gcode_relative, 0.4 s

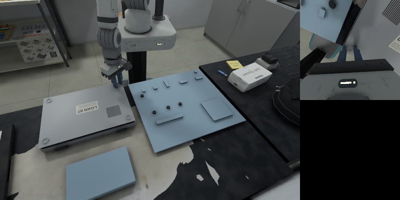R 419 -140 54, 0 1 -100, 69 -72 0, 22. Base. Camera 942 -93 536, -64 13 -76, 17 99 3

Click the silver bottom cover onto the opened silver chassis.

G91 G1 X-0.6 Y0.2 Z-2.8 A0.0 B0.0 C0.0 S10.9
